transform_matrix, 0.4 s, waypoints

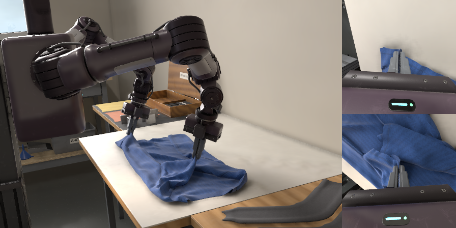R 472 -60 892, -18 25 -95, 69 -66 -30, 2. L 376 436 864, -37 -1 -93, 93 3 -37, 3. Base. Camera 9 -1168 1307, 32 92 -22, 94 -34 -8
right matrix: 0.701 0.690 -0.180 0.472 0.711 -0.658 0.248 -0.060 0.052 -0.302 -0.952 0.892; gripper: 0.002
left matrix: -0.034 0.929 -0.368 0.376 0.999 0.033 -0.011 0.436 0.002 -0.368 -0.930 0.864; gripper: 0.003
base: 0.000 0.000 0.000

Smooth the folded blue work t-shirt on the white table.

right matrix: 0.761 0.612 -0.213 0.490 0.647 -0.703 0.294 -0.058 0.030 -0.361 -0.932 0.868; gripper: 0.000
left matrix: -0.034 0.893 -0.449 0.383 0.999 0.031 -0.014 0.438 0.001 -0.449 -0.893 0.854; gripper: 0.000
base: 0.000 0.000 -0.001
